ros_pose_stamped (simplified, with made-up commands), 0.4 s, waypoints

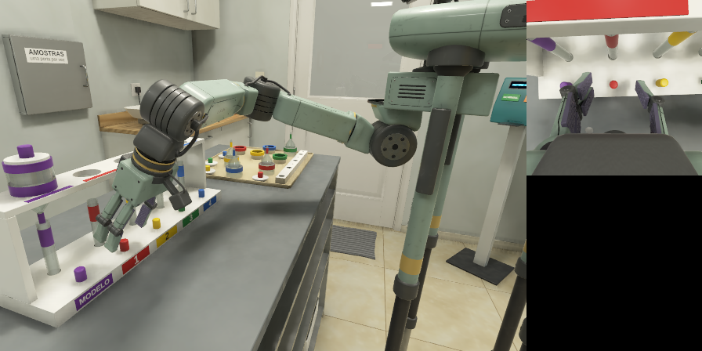R 511 585 75, 47 14 -87, 25 -97 -2, 70. Base. Camera 22 837 343, 56 -77 -32, -80 -59 2
pose: {position: {x: 0.5111, y: 0.5848, z: 0.0746}, orientation: {x: -0.960, y: -0.121, z: -0.250, w: 0.041}}
gripper: {position: 0.0697}
base: {forward: 0.0000, left: 0.0000, turn_left: 0.000}

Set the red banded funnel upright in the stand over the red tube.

pose: {position: {x: 0.4979, y: 0.5318, z: 0.1349}, orientation: {x: -0.989, y: -0.080, z: -0.120, w: 0.017}}
base: {forward: -0.0001, left: -0.0001, turn_left: 0.000}
